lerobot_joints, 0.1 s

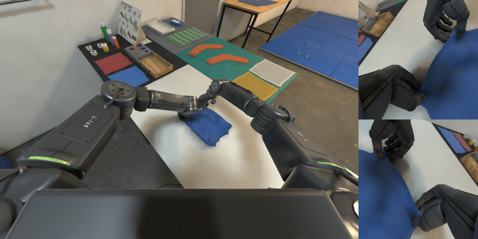R joints 62 23 -76 49 83 -58 -41, 613 -160 16, -13 -23 -97, 48 84 -26, 7, tips 14 31 103, 18 51 105, 3 51 104, -11 47 103, -23 48 92. L joints 78 0 -116 71 62 -65 106, 518 -48 17, -24 -9 -97, -91 -34 26, 4, tips 13 -34 102, 17 -50 105, 3 -51 104, -11 -47 102, -23 -48 92. Torso joints 770. Base. Head 0 57. Camera 125 -1 627, 55 0 -84, 0 -100 0
{"right_j1.pos": 62.0, "right_j2.pos": 22.7, "right_j3.pos": -75.6, "right_j4.pos": 48.5, "right_j5.pos": 83.2, "right_j6.pos": -57.7, "right_j7.pos": -41.1, "right_grip.pos": 9, "right_thumb_x.pos": 13.5, "right_thumb_y.pos": 31.5, "right_thumb_z.pos": 103.1, "right_index_x.pos": 17.7, "right_index_y.pos": 51.4, "right_index_z.pos": 105.1, "right_middle_x.pos": 2.9, "right_middle_y.pos": 50.8, "right_middle_z.pos": 104.4, "right_ring_x.pos": -10.6, "right_ring_y.pos": 47.3, "right_ring_z.pos": 102.7, "right_little_x.pos": -23.2, "right_little_y.pos": 47.9, "right_little_z.pos": 92.0, "left_j1.pos": 78.2, "left_j2.pos": 0.2, "left_j3.pos": -116.3, "left_j4.pos": 70.8, "left_j5.pos": 62.3, "left_j6.pos": -65.3, "left_j7.pos": 105.7, "left_grip.pos": 5, "left_thumb_x.pos": 13.3, "left_thumb_y.pos": -34.2, "left_thumb_z.pos": 102.4, "left_index_x.pos": 17.3, "left_index_y.pos": -50.5, "left_index_z.pos": 104.6, "left_middle_x.pos": 3.2, "left_middle_y.pos": -50.7, "left_middle_z.pos": 104.5, "left_ring_x.pos": -10.9, "left_ring_y.pos": -47.1, "left_ring_z.pos": 102.4, "left_little_x.pos": -22.9, "left_little_y.pos": -48.3, "left_little_z.pos": 92.1, "t1.pos": 769.6, "forward.pos": 0.0, "left.pos": 0.0, "turn_left.pos": 0.0, "pan.pos": -0.1, "tilt.pos": 56.7}

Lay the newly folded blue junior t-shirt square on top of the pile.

{"right_j1.pos": 62.0, "right_j2.pos": 25.2, "right_j3.pos": -75.2, "right_j4.pos": 52.6, "right_j5.pos": 83.1, "right_j6.pos": -57.8, "right_j7.pos": -39.6, "right_grip.pos": 0, "right_thumb_x.pos": 13.4, "right_thumb_y.pos": 38.4, "right_thumb_z.pos": 100.9, "right_index_x.pos": 17.5, "right_index_y.pos": 45.9, "right_index_z.pos": 103.7, "right_middle_x.pos": 3.0, "right_middle_y.pos": 48.4, "right_middle_z.pos": 103.6, "right_ring_x.pos": -10.5, "right_ring_y.pos": 46.5, "right_ring_z.pos": 102.1, "right_little_x.pos": -23.2, "right_little_y.pos": 47.9, "right_little_z.pos": 92.0, "left_j1.pos": 79.4, "left_j2.pos": 0.5, "left_j3.pos": -116.4, "left_j4.pos": 73.5, "left_j5.pos": 61.1, "left_j6.pos": -66.8, "left_j7.pos": 108.0, "left_grip.pos": 0, "left_thumb_x.pos": 13.3, "left_thumb_y.pos": -38.9, "left_thumb_z.pos": 100.9, "left_index_x.pos": 17.0, "left_index_y.pos": -45.4, "left_index_z.pos": 103.0, "left_middle_x.pos": 3.3, "left_middle_y.pos": -48.6, "left_middle_z.pos": 103.7, "left_ring_x.pos": -10.9, "left_ring_y.pos": -47.7, "left_ring_z.pos": 102.2, "left_little_x.pos": -22.6, "left_little_y.pos": -49.1, "left_little_z.pos": 92.2, "t1.pos": 769.5, "forward.pos": 0.0, "left.pos": 0.0, "turn_left.pos": 0.0, "pan.pos": -0.1, "tilt.pos": 56.7}
